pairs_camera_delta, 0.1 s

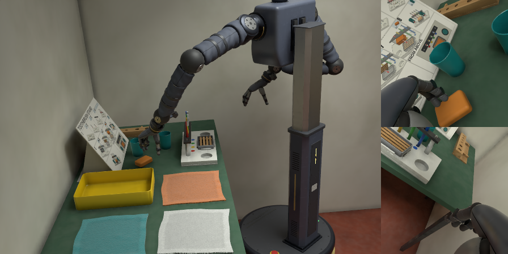R 358 -129 2250, 7 92 38, -99 4 9, 96, tips 15 -12 123, 21 106 124, 4 106 125, -13 107 122, -28 104 102. L -183 109 1935, 6 93 36, 76 19 -62, 73, tips 15 -3 125, 23 -91 126, 6 -90 125, -10 -40 66, -22 -39 60. Base. Camera 906, -7 -92 -38

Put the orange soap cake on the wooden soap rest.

R: position x=+0 y=+0 z=+0 | L: position x=-26 y=+1 z=+15 rotation rx=+0.6 ry=+1.1 rz=-0.2 grip=+1 thumb thumb_x=+0 thumb_y=+0 thumb_z=+0 index index_x=+0 index_y=+0 index_z=+0 middle middle_x=+0 middle_y=+0 middle_z=+0 ring ring_x=+0 ring_y=+0 ring_z=+0 little little_x=+0 little_y=+0 little_z=+0 | base forward=+0 left=+0 turn_left=+0.0
